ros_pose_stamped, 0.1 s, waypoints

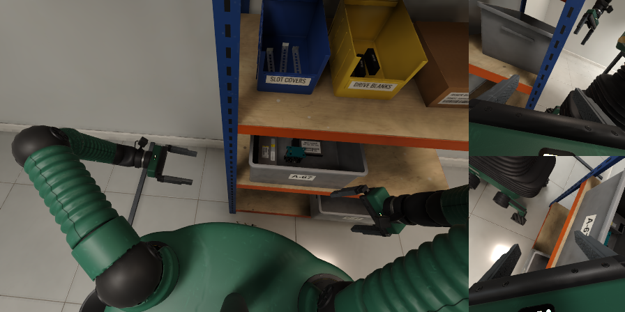R 316 -293 189, 14 37 -92, 68 64 36, 110. L 405 226 117, 10 -96 -27, -98 -14 14, 110. Base. Head 10 63. Camera 94 12 884, 45 8 -89, 17 -98 0
right_pose: {position: {x: 0.3158, y: -0.2931, z: 0.1887}, orientation: {x: -0.373, y: -0.905, z: -0.202, w: 0.009}}
right_gripper: {position: 0.1100}
left_pose: {position: {x: 0.4046, y: 0.2259, z: 0.1169}, orientation: {x: 0.629, y: -0.488, z: 0.417, w: 0.438}}
left_gripper: {position: 0.1100}
base: {forward: 0.0000, left: 0.0000, turn_left: 0.000}
head: {pan: 0.174, tilt: 1.100}

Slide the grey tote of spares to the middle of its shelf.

right_pose: {position: {x: 0.3191, y: -0.3119, z: 0.1763}, orientation: {x: -0.463, y: -0.850, z: -0.252, w: 0.011}}
left_pose: {position: {x: 0.4632, y: 0.2021, z: 0.0869}, orientation: {x: 0.623, y: -0.520, z: 0.417, w: 0.408}}
base: {forward: 0.0000, left: 0.0006, turn_left: 0.000}
head: {pan: 0.169, tilt: 1.099}
